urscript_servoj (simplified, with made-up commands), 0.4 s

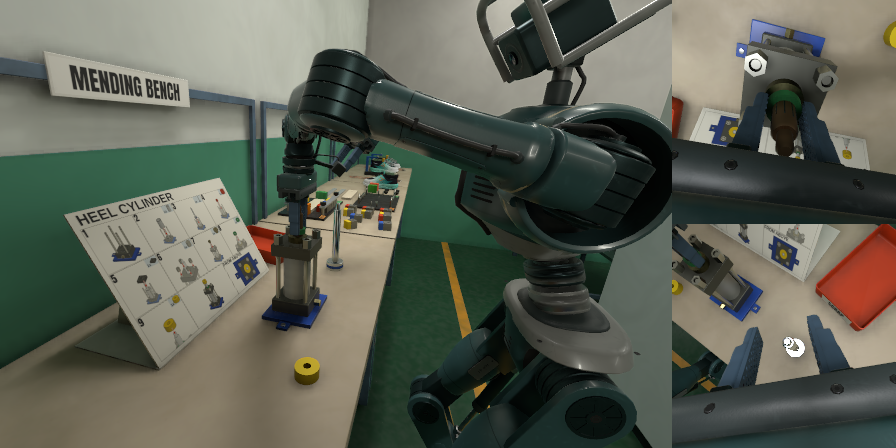R joints 103 74 -85 119 -79 64 1, 460 -233 316, 45 45 -77, 71 -70 0, 46. L joints 106 14 -106 83 -73 82 -116, 489 30 207, -1 1 -100, 1 100 1, 33. Torso joints 402. Base. Camera 255 674 430, 22 -93 -30, -97 -24 5
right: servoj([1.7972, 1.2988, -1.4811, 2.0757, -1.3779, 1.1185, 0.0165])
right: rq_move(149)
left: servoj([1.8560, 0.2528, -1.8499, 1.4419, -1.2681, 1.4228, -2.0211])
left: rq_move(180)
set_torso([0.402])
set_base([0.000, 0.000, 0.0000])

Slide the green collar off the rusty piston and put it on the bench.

right: servoj([1.7974, 1.3008, -1.4810, 2.0786, -1.3786, 1.1178, 0.0173])
left: servoj([1.9454, 0.2509, -1.7773, 1.3939, -1.1996, 1.5422, -2.0480])
left: rq_move(254)
set_base([0.000, 0.000, 0.0001])
